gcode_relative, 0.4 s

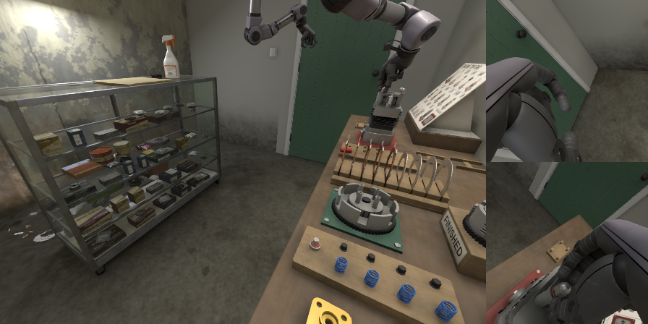R 354 -361 1033, 0 0 -100, 54 84 0, 24, tips 15 27 124, 22 66 125, 5 66 125, -11 40 66, -27 37 59. L 431 315 1196, 0 0 -100, -100 0 0, 13, tips 15 -27 109, 23 -66 110, 5 -43 74, -11 -40 66, -27 -37 59. Base. Camera -475 -995 1143, 30 84 -46, 94 -33 1

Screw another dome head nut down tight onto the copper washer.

T1 G91 G1 X-0.1 Y0.1 Z0.8 A-0.3 B-0.2 C1.8 S24.2
T2 G91 G1 X0.0 Y0.0 Z0.0 A0.0 B0.0 C0.0 S13.2
